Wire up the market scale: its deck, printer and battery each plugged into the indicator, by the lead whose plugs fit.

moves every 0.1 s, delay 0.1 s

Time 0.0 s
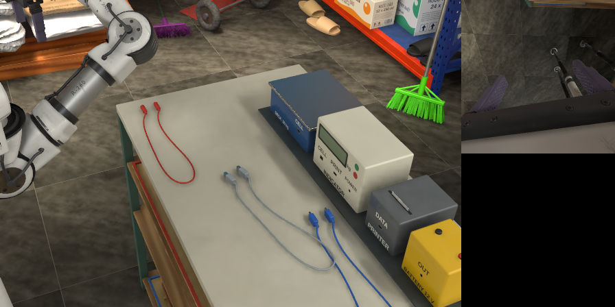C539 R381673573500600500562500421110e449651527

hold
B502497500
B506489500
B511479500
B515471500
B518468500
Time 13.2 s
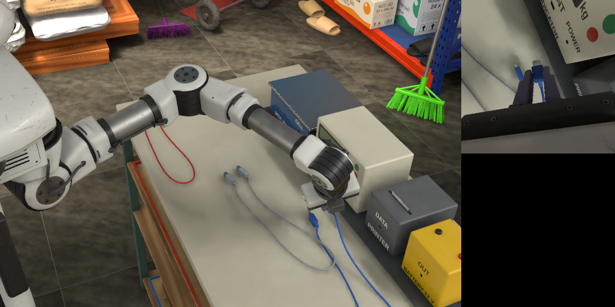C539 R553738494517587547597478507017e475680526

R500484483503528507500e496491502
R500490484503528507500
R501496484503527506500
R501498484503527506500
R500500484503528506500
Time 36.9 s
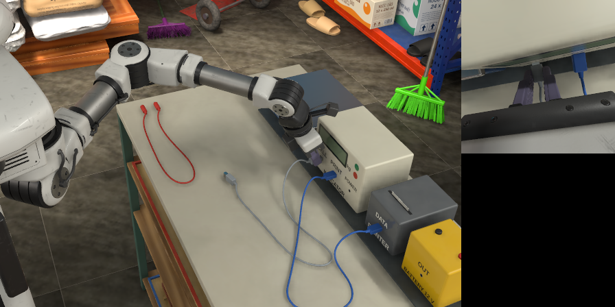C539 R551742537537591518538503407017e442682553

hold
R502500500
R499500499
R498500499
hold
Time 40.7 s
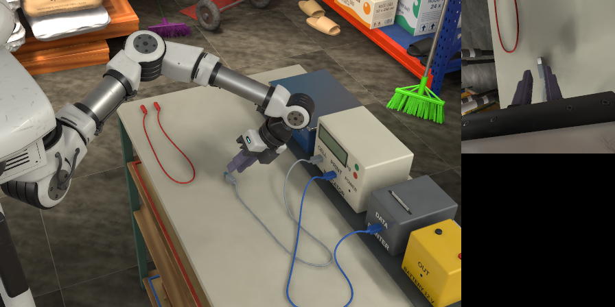C539 R500744532439579507570550551020e451672546

R500507501e502496497
R499514502e504493495
R500515501
R500512500
R500507500
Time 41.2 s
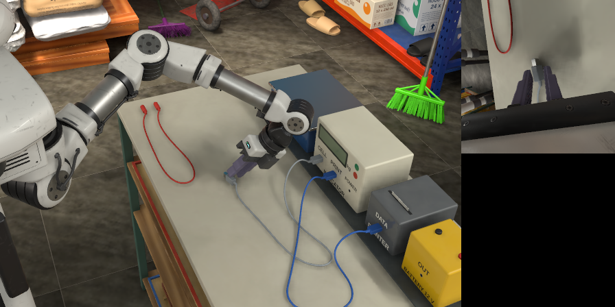C539 R500749532439579508570550551020e452672545

hold
hold
R497502499
R494502497
R493503496
R494503497
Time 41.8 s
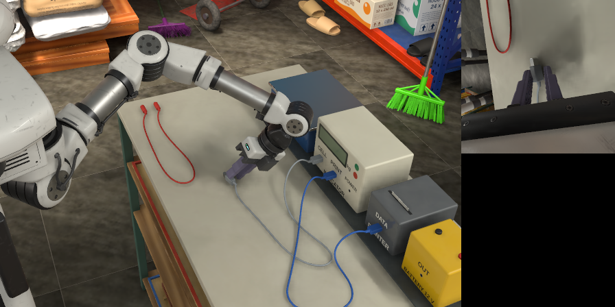C539 R498749531438578507570550550021e451671545

R496504498502500498500
R497503499503501496500
R498502499505501493500
R498502499506500491500
R499502499508500489500
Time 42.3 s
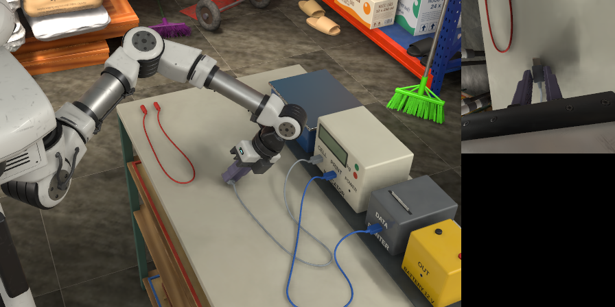C539 R496751530444582512574543552020e448668546

R499502499510500487500
R499502500511500485500e483489504
R499502500511500484500e481497508
R499502499511500485500e482504510
R499503499510500486500e485508510
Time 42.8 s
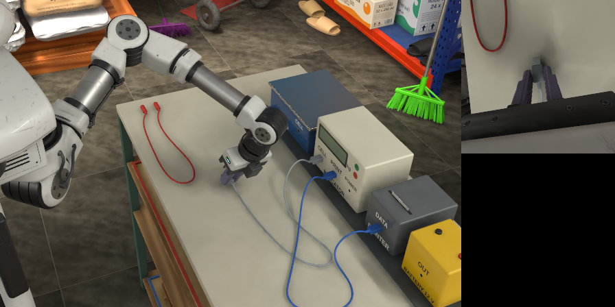C539 R496752529466590528581513558020e439664549

R499502499506500491500
hold
hold
R501500500500500500490
R501500500500500500490
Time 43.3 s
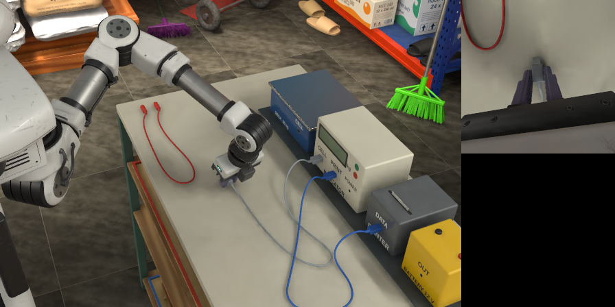C539 R496752529476591534581500558020e436665551

R500500500500500500480
hold
hold
hold
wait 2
R501485502e495498501
